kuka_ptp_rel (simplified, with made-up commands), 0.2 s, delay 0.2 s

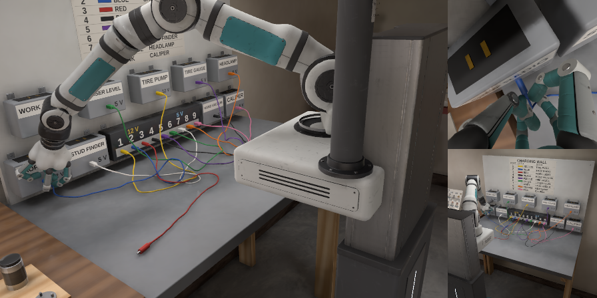R joints -30 56 73 -30 26 -129, 746 344 74, 50 4 -87, -86 -5 -50, 29, tips 0 28 99, 25 -8 108, 12 16 146, -12 15 144, -25 -8 109. Torso joints 752. Base. Camera -283 769 526, 60 -71 -36, -78 -63 -5

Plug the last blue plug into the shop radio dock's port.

PTP_REL {A1 -0.84, A2 -4.69, A3 5.60, A4 -0.87, A5 -0.53, A6 1.64}
GRIP(29.8)
SET_base({forward 0.4, left 0.0, turn_left -0.06})
